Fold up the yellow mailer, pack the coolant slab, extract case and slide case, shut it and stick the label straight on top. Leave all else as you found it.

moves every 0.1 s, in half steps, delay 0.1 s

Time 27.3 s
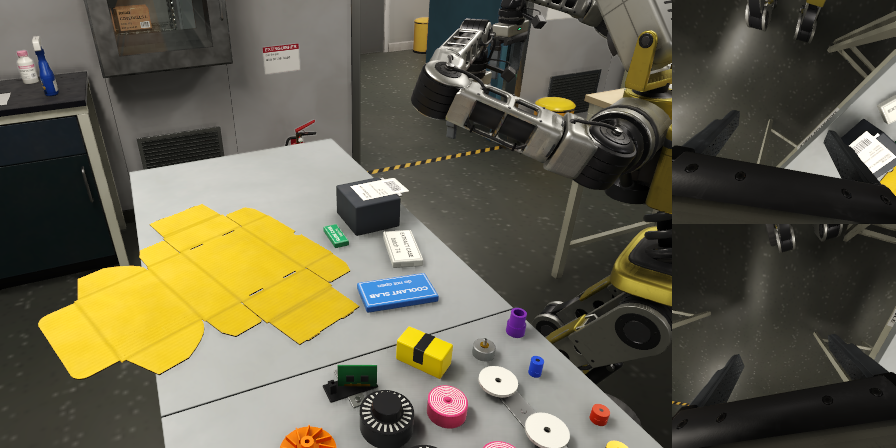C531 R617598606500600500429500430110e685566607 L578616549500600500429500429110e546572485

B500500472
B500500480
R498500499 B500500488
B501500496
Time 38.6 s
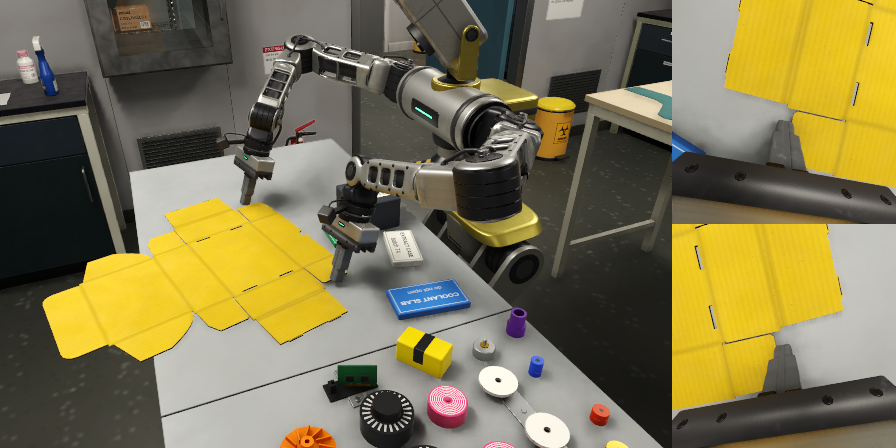C531 R444656536471594482447499585000e477584613 L497656454472594481446501584000e553584408

R559500524498524499500 L474496490502528501500
R556498521499524497500 L473496492502526501500
R546498515499520497500 L476498496503522503500
R534496506498514499500 L483496500503516503500
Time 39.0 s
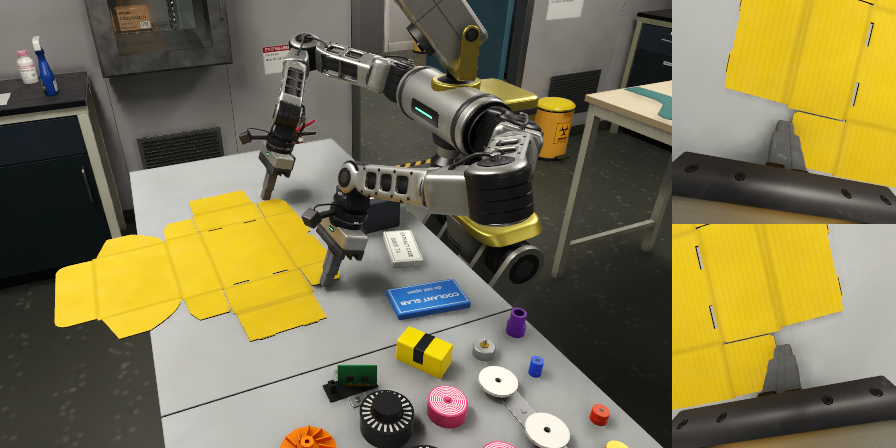C531 R455656541468594487461499592000e479584616 L493656451469594486460501592000e555585407

R520484499498508499500e502488501 L489484507502510501500
R509470493e503482499 L492470510
R507464486e501482496 L494462517
R508462479e499482491 L492460521
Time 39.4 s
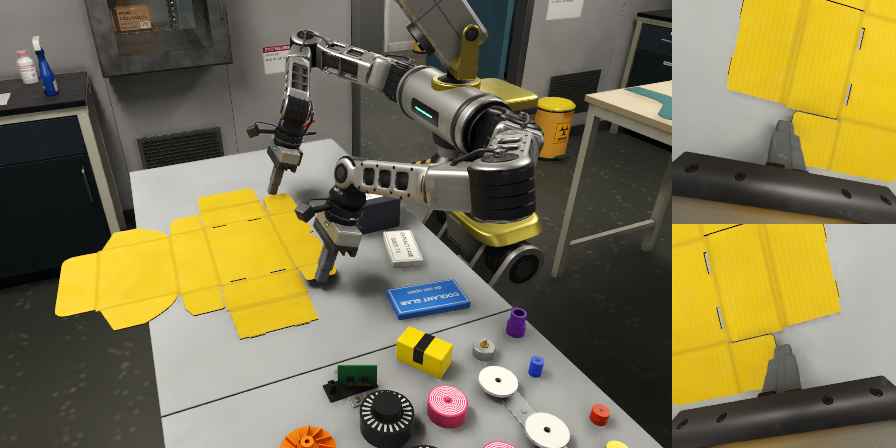C531 R458651541467594489466499594000e479581617 L491651452469594487465501594000e556582407

R508466477e497482486 L491464524
R508474477e497484486 L492474523
R506484483 L494486517
R503496491
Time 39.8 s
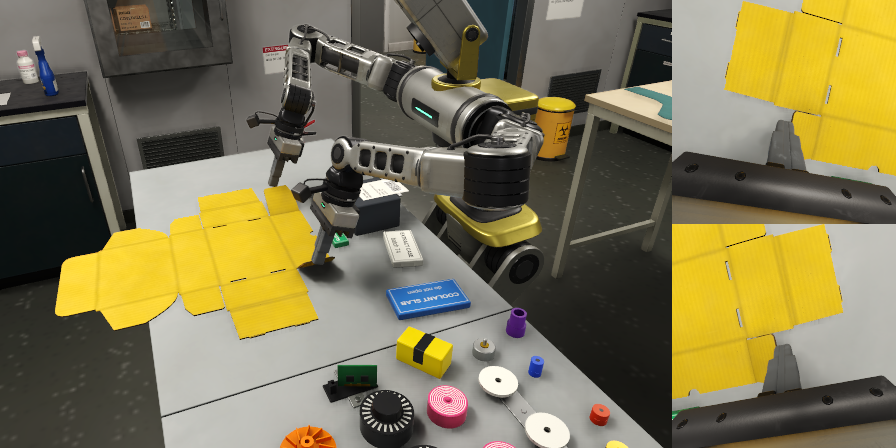C531 R459645538467594489466499594000e479577614 L489645455468594487466501594000e553579409

R499512504 L501512496
R494526517 L505526485
R491534524 L510532478
R491532524 L505530474
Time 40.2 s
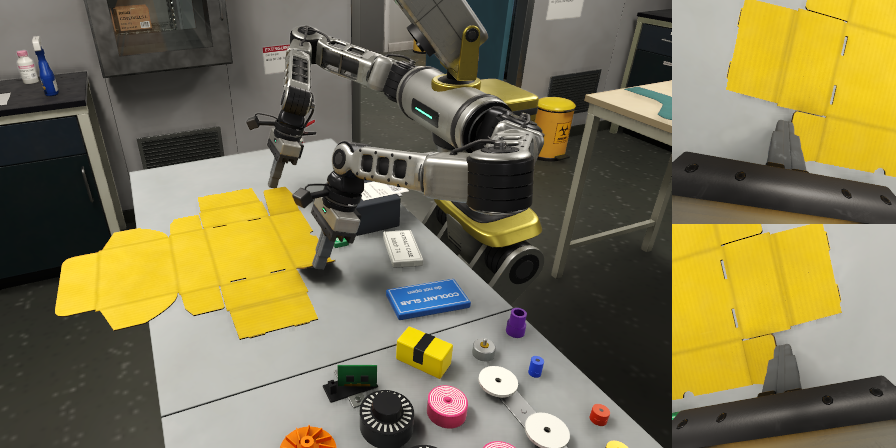C531 R458649541467594489466500594000e480580617 L490649452468594488466500594000e556582407

R494528517 L479528471e504510495
R497526508 L452526470e478504507
R497522501 L449530477
R499512497 L464532489
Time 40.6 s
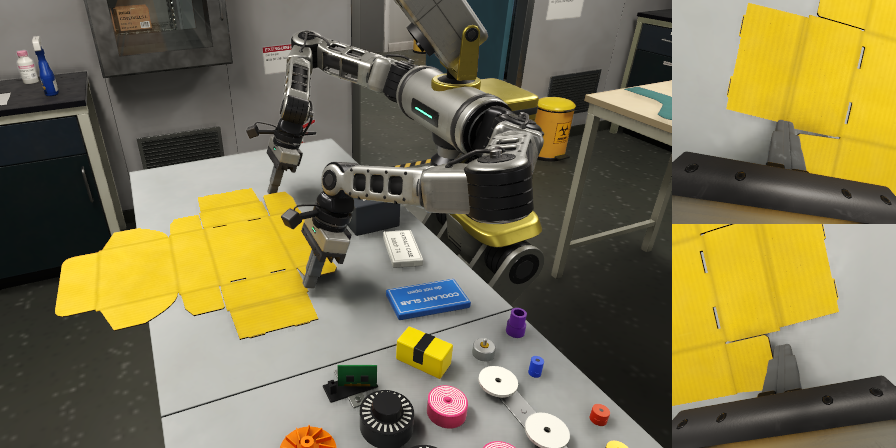C531 R457655543468594488466500594000e480583618 L483655446468594488466500594000e553584408

R503494491 L481520495
R507478481 L495514496
R508464471 L499514497
R514454461
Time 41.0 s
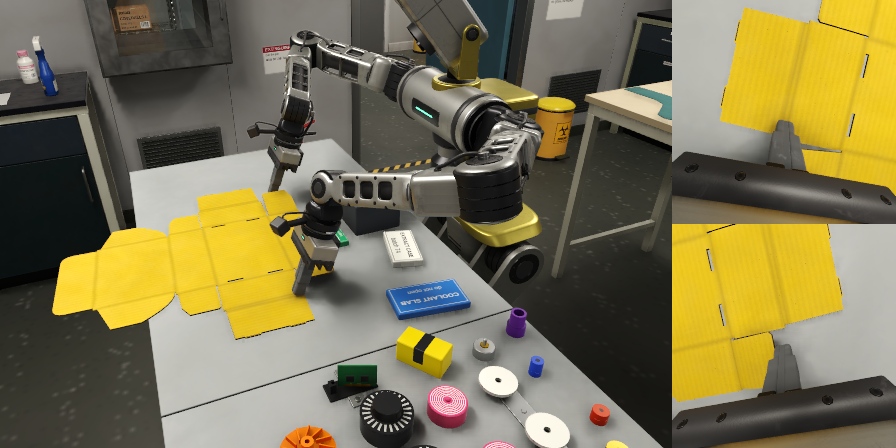C531 R458652541467594489466499594000e479582617 L480656446468594488466500594000e552585408

R519456449
R522468440e484470445
R522486434e481474436
R522500434
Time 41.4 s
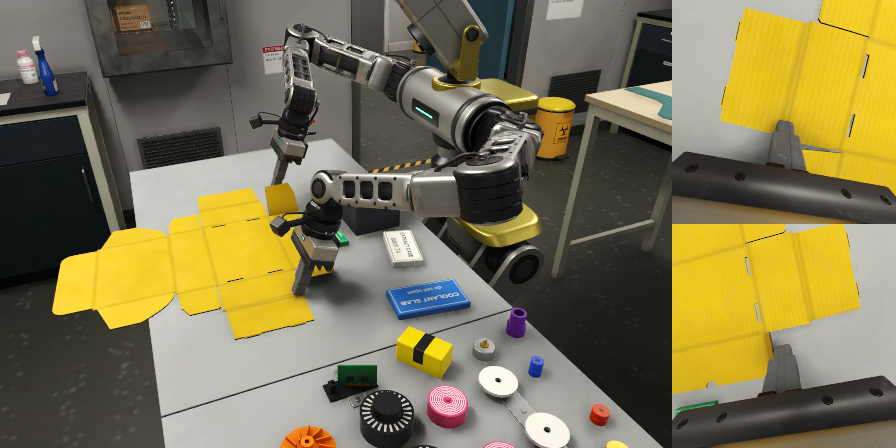C531 R462643530467594489466500594000e476576608 L480656445468594488466500594000e552585408

R521516442
R518528451
R513536460
R510542467 L504512501
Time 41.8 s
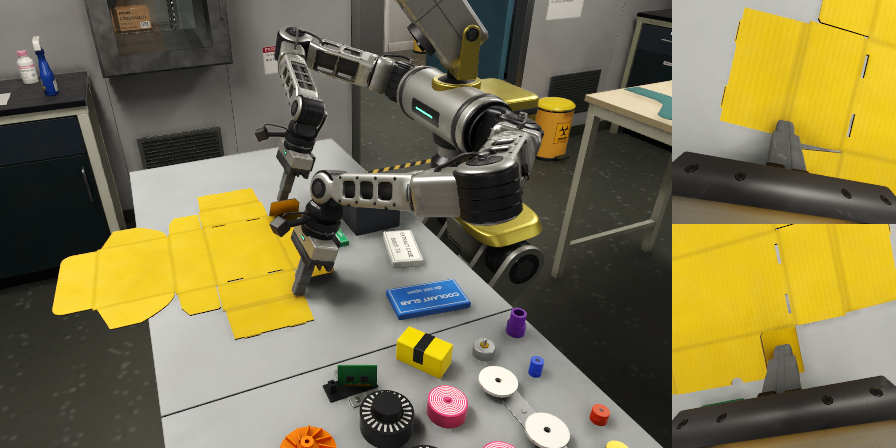C531 R467648516467594489466500594000e471576591 L480656445468594488466500594000e552585408

R506540479 L516498504
R504534489 L533488510
R504520495 L551490519
R501510498 L556498527
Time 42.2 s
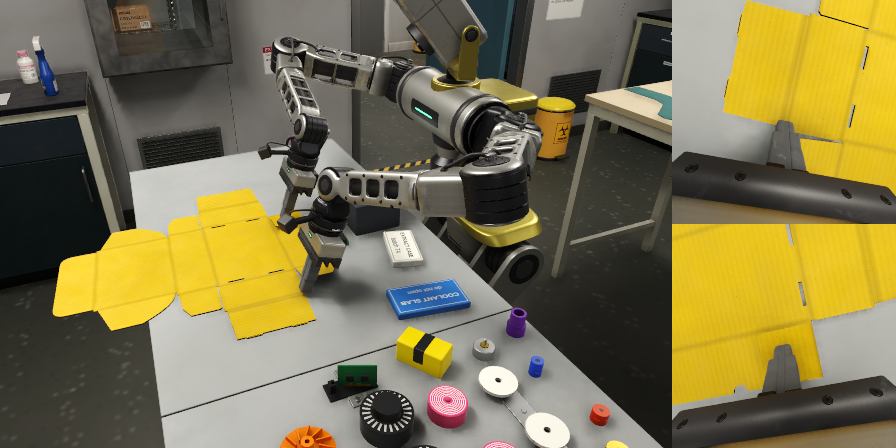C531 R468655513467594488466500594000e470580586 L487655448468594488466500594000e555585407

L533492527
L504478525e489482507
L490462528e478472513
L486454539e470474517
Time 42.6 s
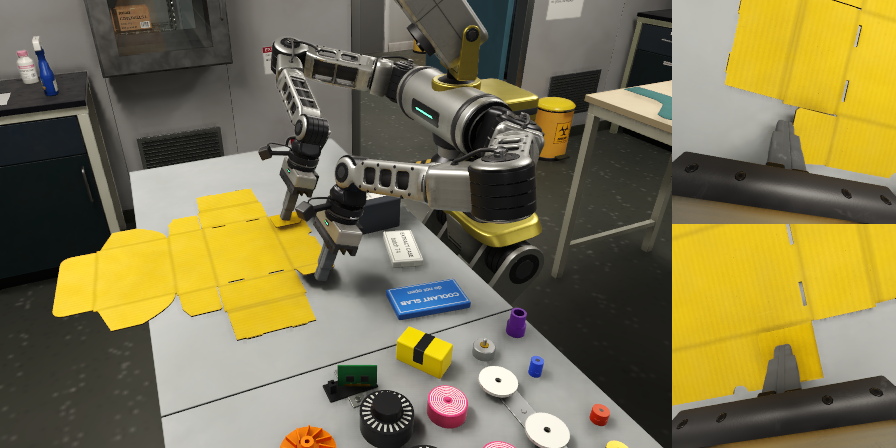C531 R468655513467594489466500594000e470580586 L490650453468594488466501594000e555582408

L479458552e460472522
L476468559e449474530
L475486563e442482536
L475500563e441488538
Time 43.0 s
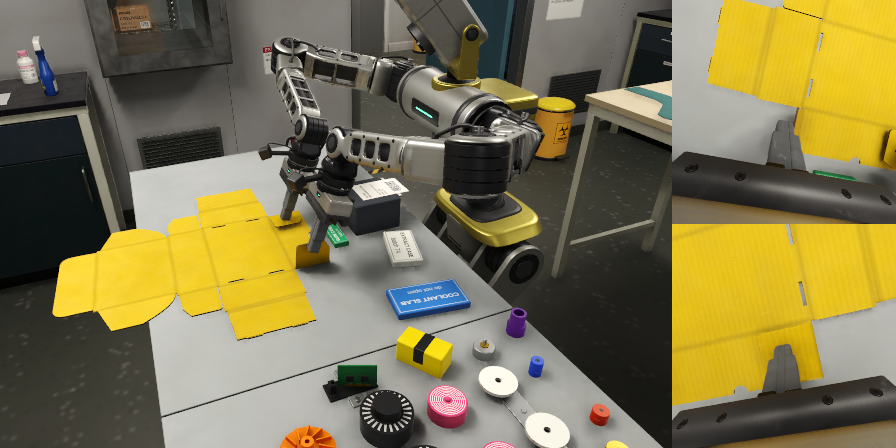C531 R468655513467594488466500594000e470580586 L486643465468594488466500594000e544576414

L477516558
L480528550
L486538539
L489542530
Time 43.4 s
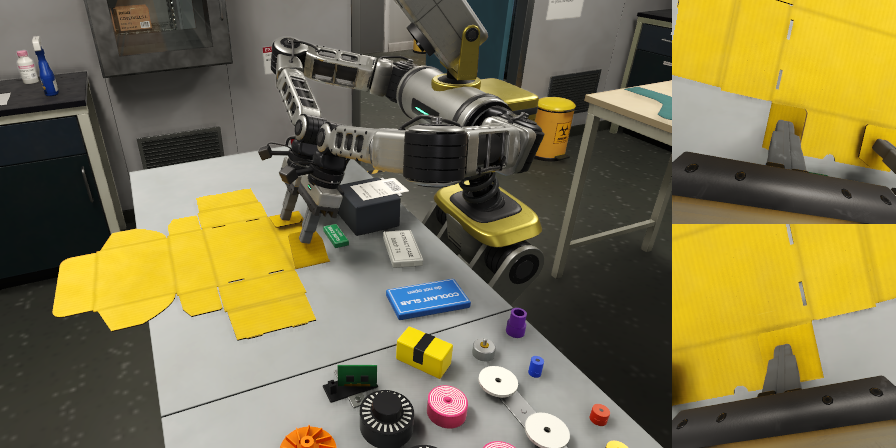C531 R468655513467594488466500594000e470580586 L482648477468594488466500594000e533578422

L492540521
R500506500 L494536511
L496522505
hold
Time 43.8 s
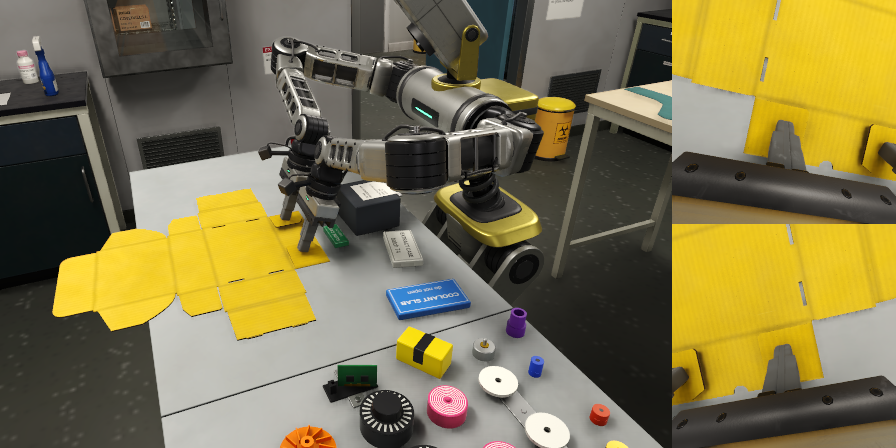C531 R468655513467594488466500594000e470580586 L481655479468594488466500594000e529581424

hold
R498486506e504486508 L502486494
R495464515e508474524 L505464487
R490452528e511472545 L510452472
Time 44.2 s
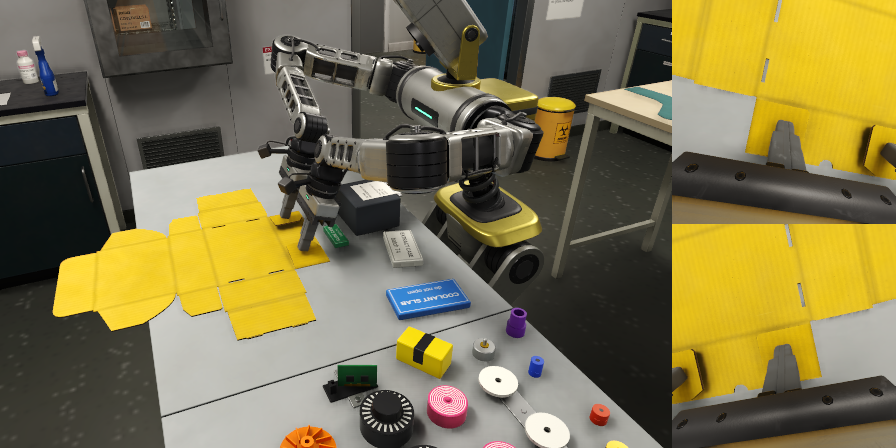C531 R467651515468594488466500594000e471577588 L481651478468594488466500594000e531579423

R487454540 L514454461
R481462551 L519462449
R475472557 L520472439e561488461
R457476559 L508476426499500502500e565492462
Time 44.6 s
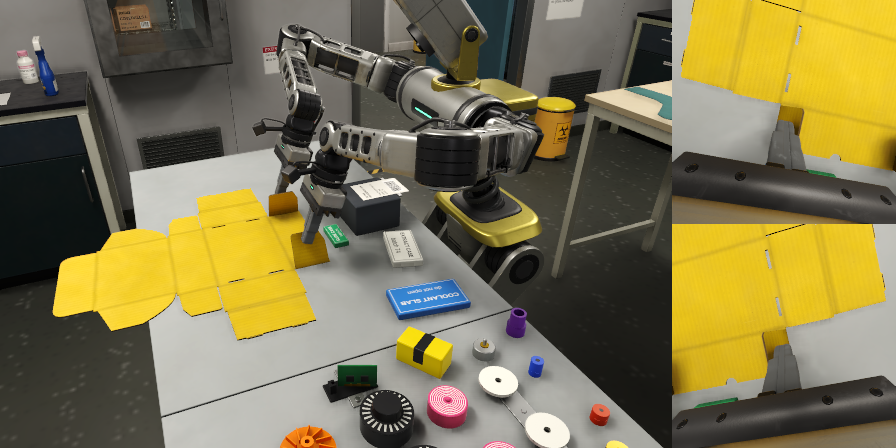C531 R464643525468594488466500594000e475575602 L485643467468594489466500594000e543576415

R439480556499500502500 L490480417
R421488541499500504500 L466490417499500504500
R410498525498500506500 L449498424498500506500
R405506508 L435506434
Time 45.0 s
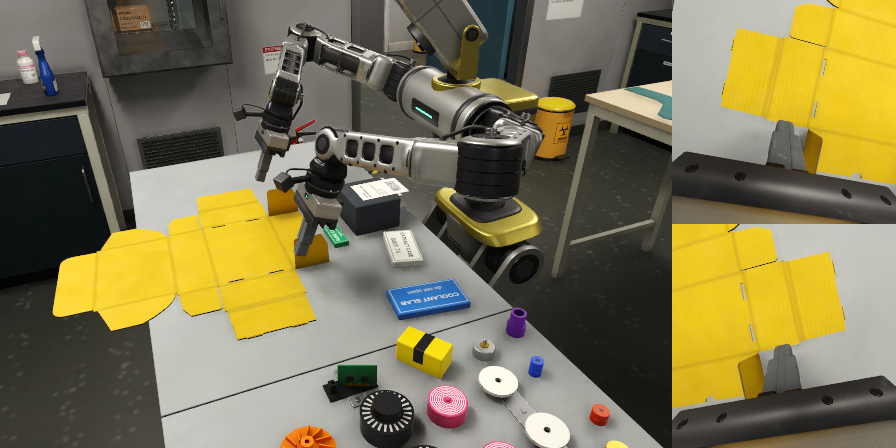C531 R447640535466593487466500594000e478577612 L478640450465593488466499594000e552578410

R404510495e487508476 L424510440497498501500
R406514483e481506459 L418514451
R408516477500500500500e478510449 L416516456500500500500
R407518475501500498500 L413516460501500498500
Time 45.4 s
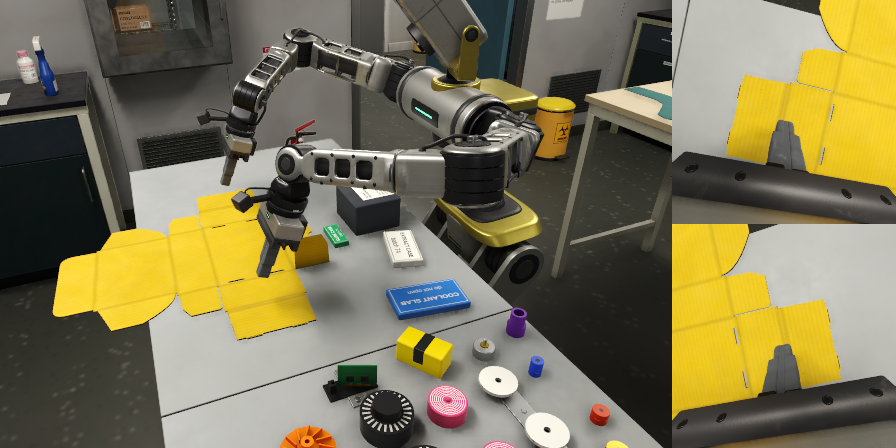C531 R426643532466593487466500594000e474579604 L461643438465593487466500594000e544581413

R408518473 L412516461501500496500
R408516473501500498500 L412516461
R415514475501500496500 L419516464501500498500
R450510484 L450510480
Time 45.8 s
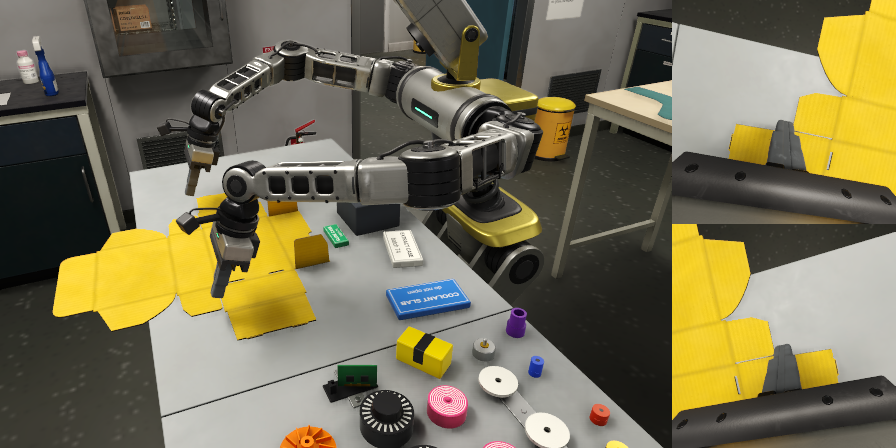C531 R406646527468594488466500594000e469585588 L442646429468594488466500594000e530586422

R486504493
hold
L499498502
R499504497 L497504501
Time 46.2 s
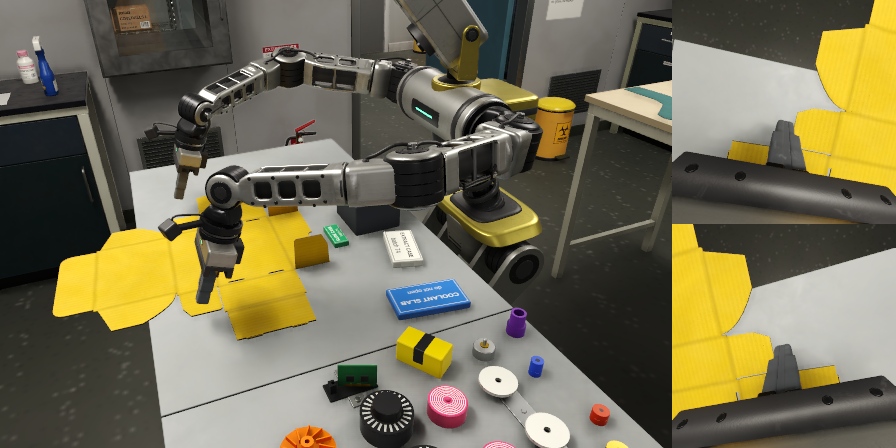C531 R404647526468594488466500594000e469586586 L440647428468594488466500594000e529587424

R498520495 L495520502
R496538492 L490538503
R496548492 L490548503
R497544490 L493544506
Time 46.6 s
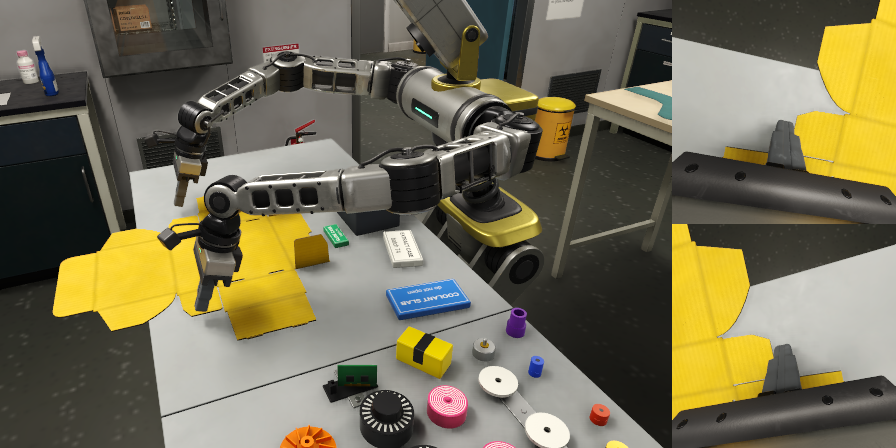C531 R403652525468594488466500594000e469588585 L438652429468594488466500594000e527589424

R502526490 L495528507
R503510491 L497510509
R504502489 L496502511
R505498487 L495498513
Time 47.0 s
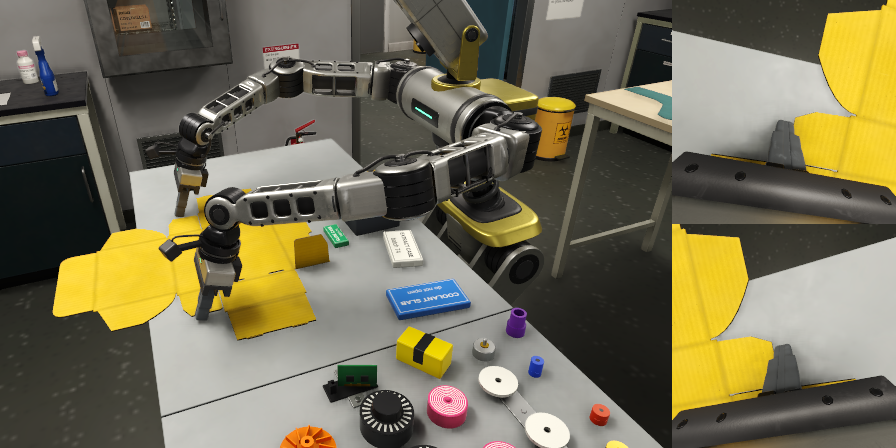C531 R403657524468594488466500594000e468591583 L438657430468594488466500594000e526593426

R504482489 L496480511e496486505
R505462487 L495462513e498472506
R509454482 L495454519e498474506
R510458478 L494458523
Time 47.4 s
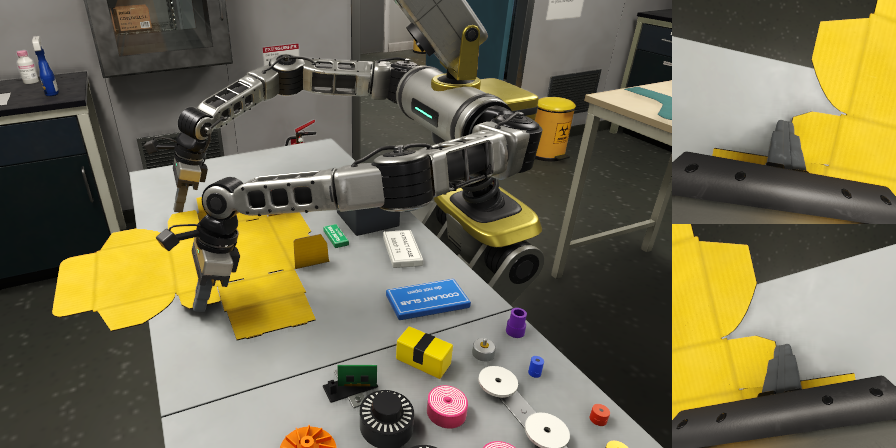C531 R404651522468594489466499594000e468588581 L437651432468594487465501594000e525589427

R509466476 L491466524
R509474476 L491474524
R507484481 L493484519
hold
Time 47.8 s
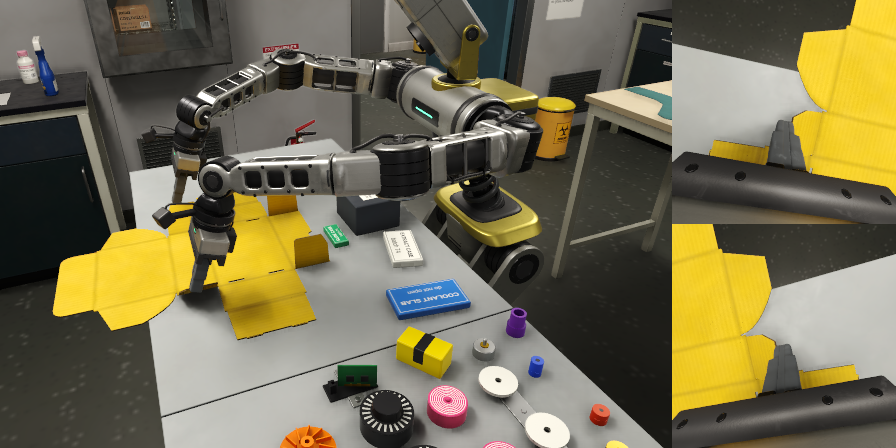C531 R405645518468594489466499594000e469585579 L436645436468594487465501594000e524586429

R499514504 L501514496
R495526515 L505526485
R492534523 L508534477
R492532523 L515532478
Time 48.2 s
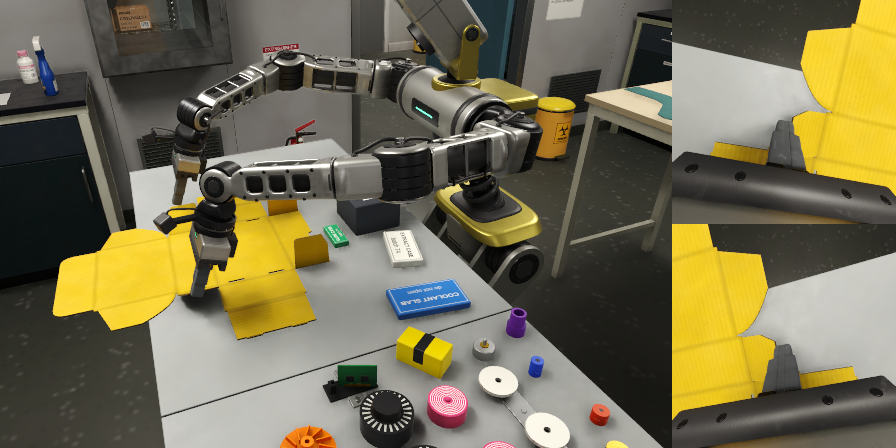C531 R404649521468594488466500594000e469588581 L437649433468594488466500594000e525588427

R494530517 L541528494
R499526508 L566526511
R501520503 L563528519
R501512498 L544532518
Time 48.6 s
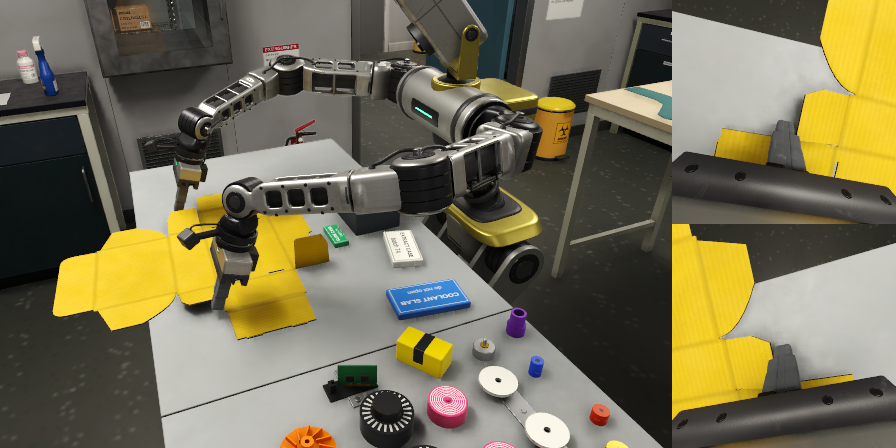C531 R404654523468594488466500594000e468590583 L447654433467594488466500594000e531588421

R502496490 L522522510
R507478481 L509514503
R510462472
R514454461 L504514501
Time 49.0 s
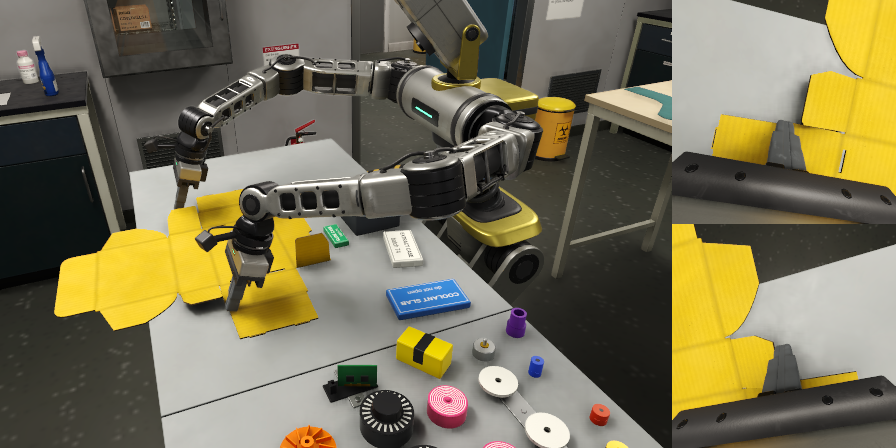C531 R405650520468594489466500594000e468588581 L451656435467593488465500594000e535588418

R519456447
R523468438
R525486432
R524500434
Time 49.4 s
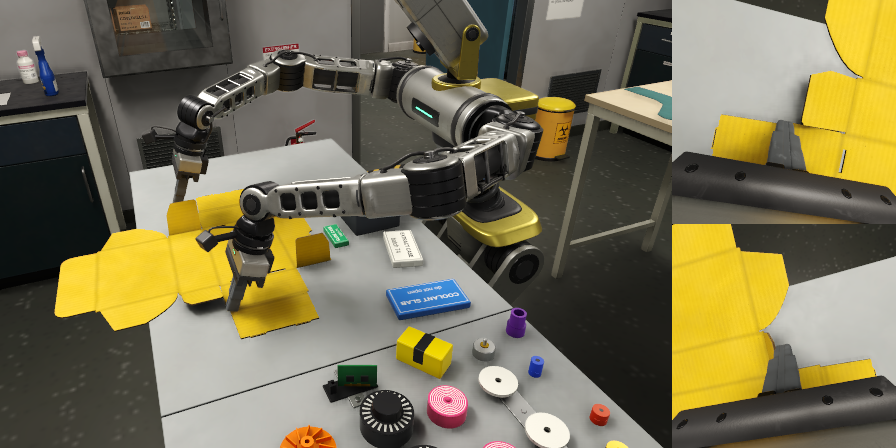C531 R409643508468594488466500594000e469585572 L451656435467593488465500594000e535588418

R521516442
R518530451
R514538461
R510542467 L500512500
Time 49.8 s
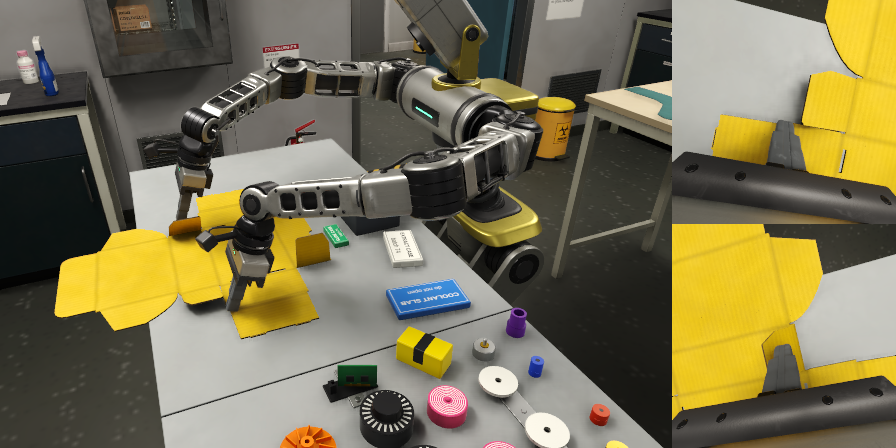C531 R413648497468594488466500594000e471588563 L451656435467593488465500594000e535588418

R506540479 L486498493
R502534488 L466488483
R501522496 L440490478
R500510500 L430498481
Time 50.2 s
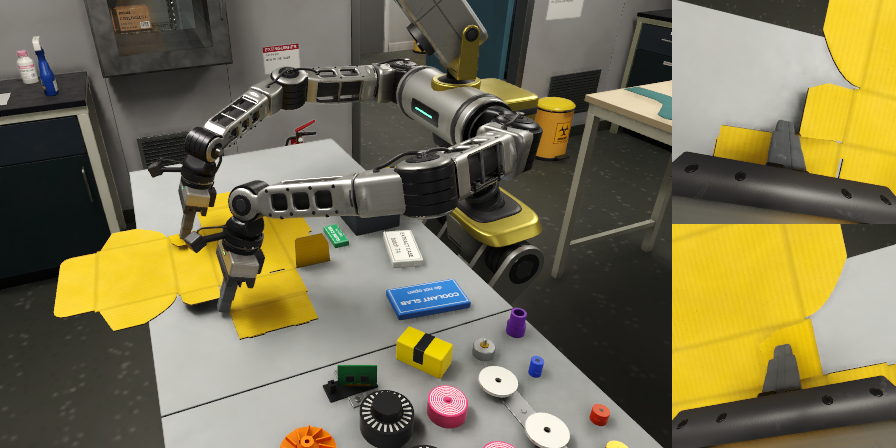C531 R414655494468594488466500594000e471592560 L444655432468594488466500594000e530589422

L449492499
L476478514
L487460525
L484454537
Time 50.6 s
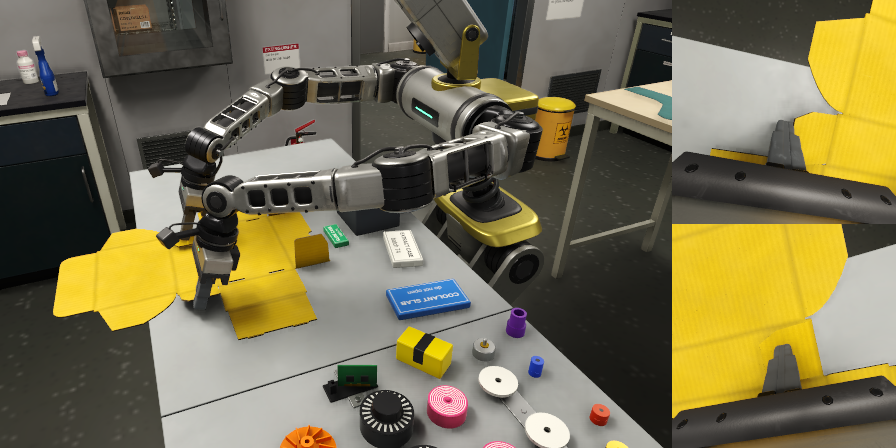C531 R414655494468594488466500594000e471592560 L436650433468594488465500594000e524589428

L480458550
L476466559
L475484568
L476500566
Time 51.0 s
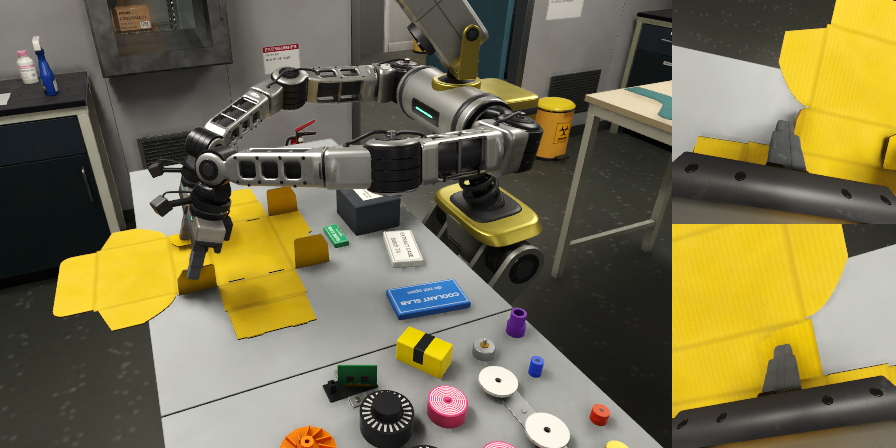C531 R414655494468594488466500594000e471592560 L433643444468594488466500594000e521586433

L477518558
L480530550
L486538539
L489542530
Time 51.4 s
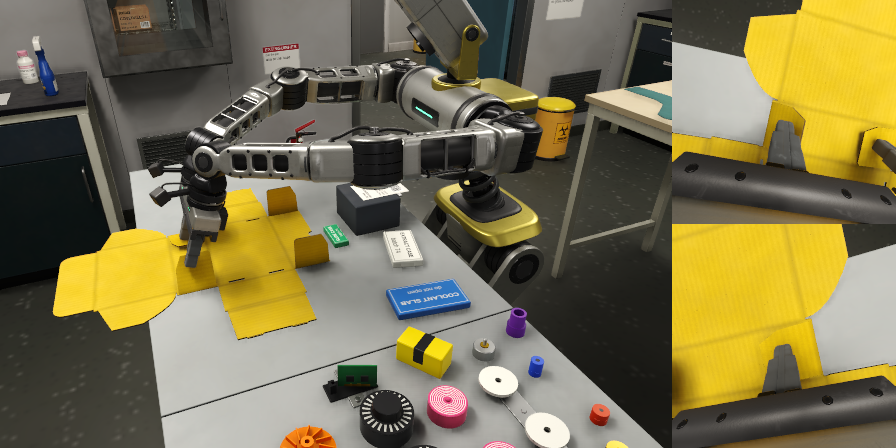C531 R414655494468594488466500594000e471592560 L428648457468594488466500594000e514589443

R500504500 L491540518
L494534511
R501504498 L496522505
R500504500 L499508502
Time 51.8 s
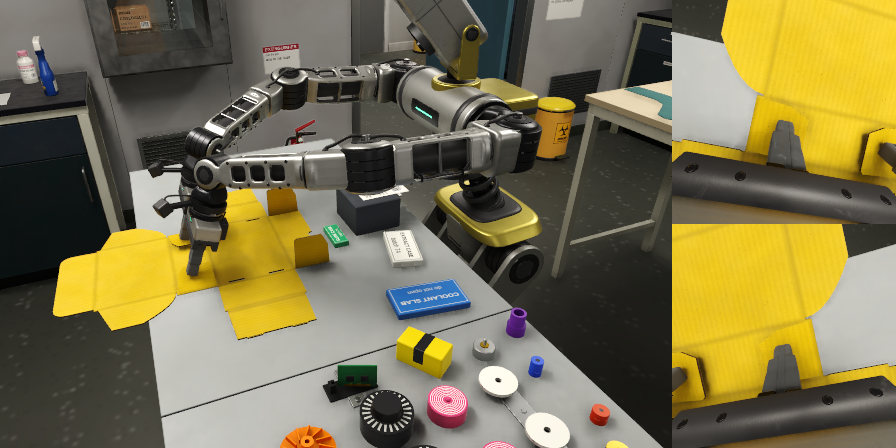C531 R414655494468594488466500594000e471592560 L427655460468594488465500594000e513593446

R499486504 L502486494
R495466513 L505464487
R490452528 L510450472e515466478
R486452539e496466535 L514454461
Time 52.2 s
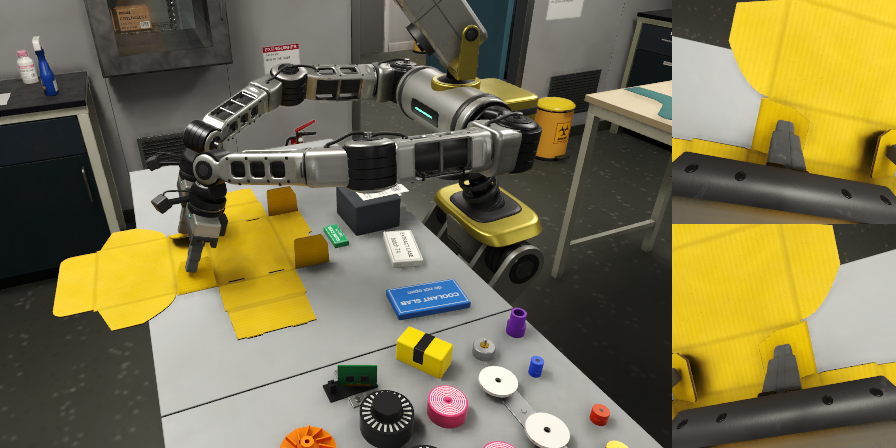C531 R413650496468594488466500594000e471590561 L427650458468594488466500594000e514591444

R480462550 L519464449
R480472561 L524472441
R485480576 L537478435
R493482585 L551484431
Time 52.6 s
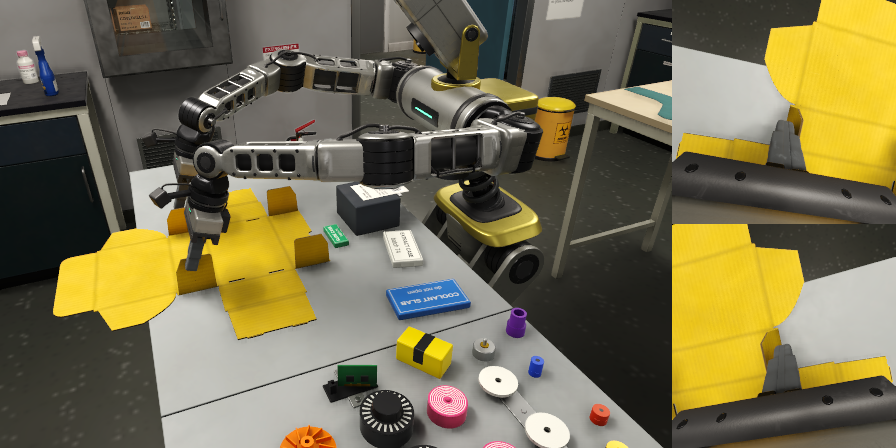C531 R410642508468594488466500594000e470584571 L432642446468594488466500594000e519585436

R506494589 L565494434
R516506591 L573506441
R522512591 L576512449
R527514589 L577514452
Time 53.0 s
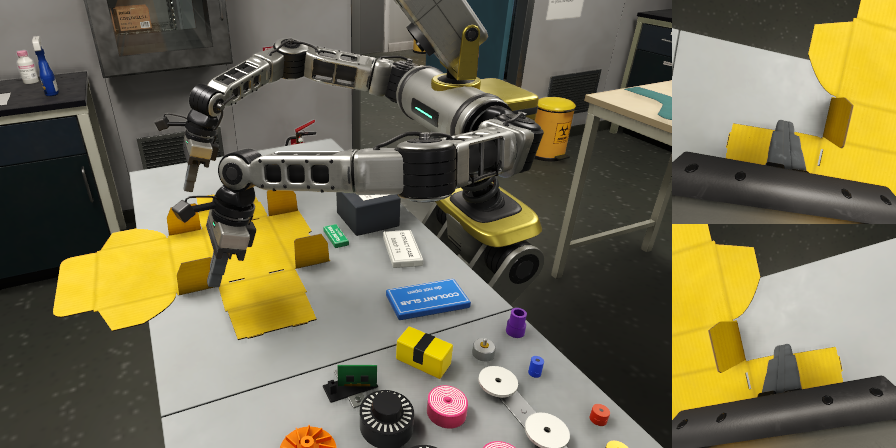C531 R412642531468594488466500594000e471582596 L449642431467594488466500594000e536583418

R530516588 L580516450
R529516589 L580518450
R528516591 L580516450
R525516584e539506574 L574514455
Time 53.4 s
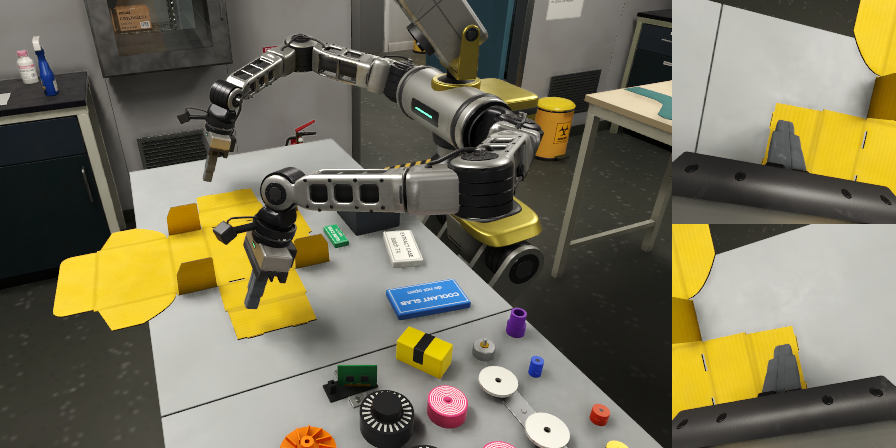C531 R419645551468594488466500594000e478584616 L467645419467594488466500594000e554585407

R516510549 L546510474
R505504515
L499502497
hold
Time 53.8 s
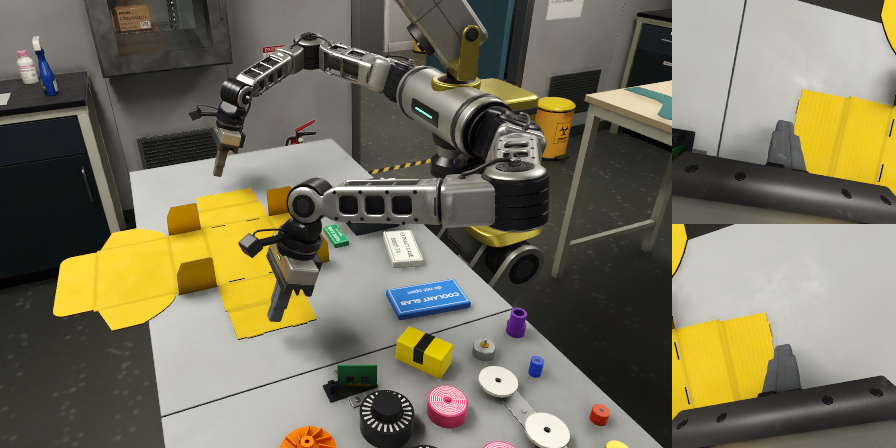C531 R421647557468594488466500594000e481584621 L473647416468594488466500594000e560586405

R501502498 L500504500
R501520496 L498520506e490498503
R501538496 L498538510
R502546494 L496544511
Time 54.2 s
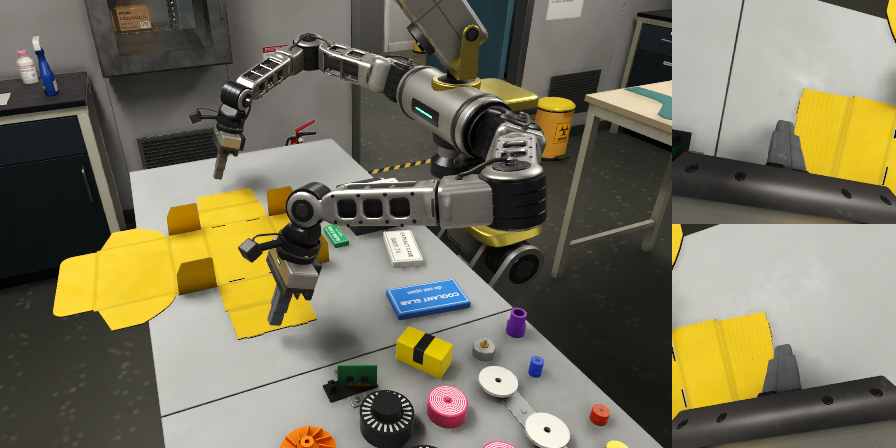C531 R421651557468594488466500594000e481585620 L472651417468594488466500594000e559586405

R503544492 L497544509
R501528492 L497528508
R502510494 L497510508
R503502492 L497502509
